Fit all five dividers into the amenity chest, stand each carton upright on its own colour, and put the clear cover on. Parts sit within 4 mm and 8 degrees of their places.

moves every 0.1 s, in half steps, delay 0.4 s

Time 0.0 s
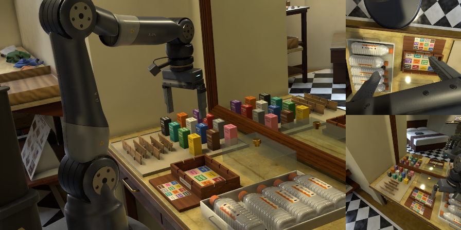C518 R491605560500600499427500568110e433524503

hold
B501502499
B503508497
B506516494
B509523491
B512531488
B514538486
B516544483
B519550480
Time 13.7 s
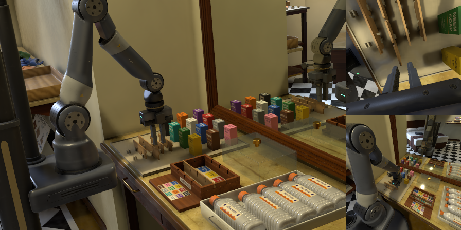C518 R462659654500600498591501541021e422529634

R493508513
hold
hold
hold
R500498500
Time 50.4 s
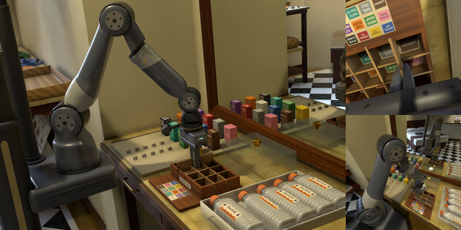C518 R494667609499600500459500591003e446539614

hold
R499500498
R498500496
R500502496
R499506498
R500508500
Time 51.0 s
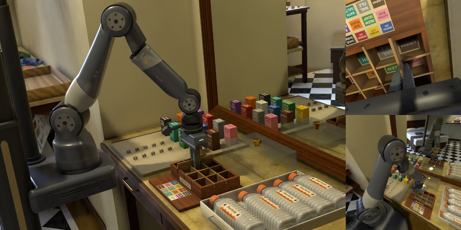C518 R494668610500600500459500591003e447540614

R498506501
R499502503
hold
R499500503
R498504501500500500500
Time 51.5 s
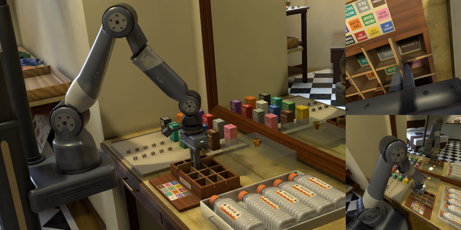C518 R494669609499600500459500591003e448540614

R498506501
hold
R498502501
hold
hold
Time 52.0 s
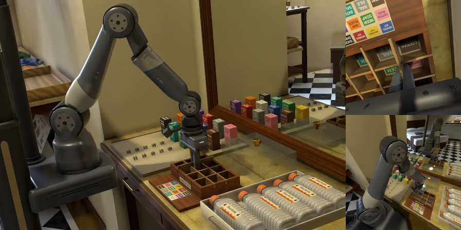C518 R494670609499600500459500591003e448541614

R500506500
R500514500
R500512500
R500506500501500497512
R500500500
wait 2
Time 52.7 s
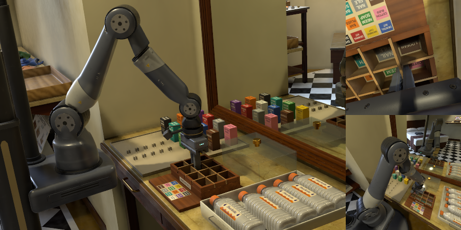C518 R494672609499600500459500591003e450542614

R499496498
R499482498
R498464501
R499440503
R499420510500502500500
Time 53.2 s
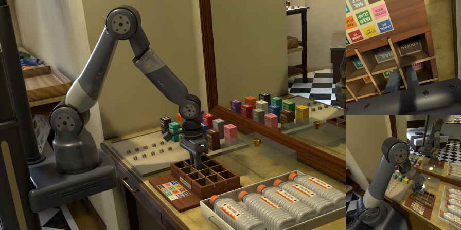C518 R494673609500600500459500591015e450542614

R495424541501518502500
R490446574501538502500
R488470595500556500500
R487490602500568500536
R488498604501574502500
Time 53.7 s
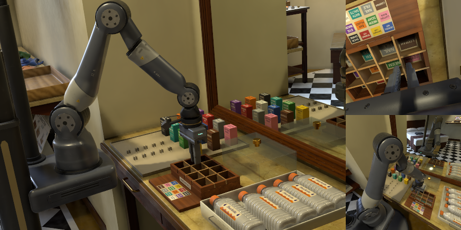C518 R494660610501600500460500591015e441536615

R487500598501576502500
R488500591503574501500
R490500592502574499500
R489500597502576499500
R488500600503574501500
